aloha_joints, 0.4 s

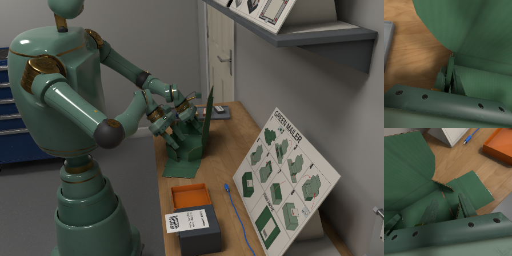R joints 65 31 -85 117 63 -118 -33, 474 -117 89, 61 -12 -79, -37 -92 -14, 49. L joints 47 24 -61 96 45 -92 -101, 550 107 32, 57 -3 -82, -12 -99 -5, 13. Torso joints 371. Base. Camera 641 -1318 735, -8 89 -44, 100 7 -5
[0.813, 0.420, -1.072, 1.678, 0.788, -1.599, -1.757, 0.12, 1.126, 0.537, -1.490, 2.049, 1.095, -2.053, -0.580, 0.45, 0.371, 0.000, 0.000, 0.000]

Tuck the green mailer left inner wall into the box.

[0.819, 0.394, -1.104, 1.636, 0.750, -1.628, -1.756, 0.12, 1.130, 0.556, -1.302, 1.962, 1.471, -2.127, -0.177, 0.56, 0.371, 0.000, 0.000, 0.000]
